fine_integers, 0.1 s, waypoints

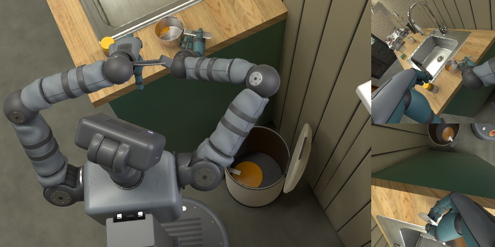R 514 -212 1055, 96 -24 -16, -16 2 -99, 7, tips 15 34 124, 22 56 125, 7 56 125, -13 54 119, -28 54 110. L 320 -52 1285, 0 0 -100, -100 0 0, 96, tips 15 12 123, 21 -106 124, 4 -106 125, -13 -107 122, -28 -104 102. Camera -308 -238 2508, 35 6 -93, -9 -99 -10
51413,-21183,105514,-12025,15104,-13068,677,1549,3426,12430,2173,5646,12529,653,5560,12501,-1255,5445,11891,-2801,5410,10959,32020,-5225,128536,22213,-22211,-43,9600,1502,1198,12309,2110,-10564,12424,399,-10618,12530,-1255,-10691,12154,-2815,-10436,10223

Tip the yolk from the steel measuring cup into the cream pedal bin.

50491,-21472,105811,-11937,15281,-12812,2639,1549,2626,12430,2073,6746,12529,453,6760,12501,-1182,7264,12110,-2801,6810,10959,31968,-5242,128451,22214,-22210,-19,9600,1502,1198,12309,2110,-10564,12424,399,-10618,12530,-1255,-10691,12154,-2815,-10436,10223
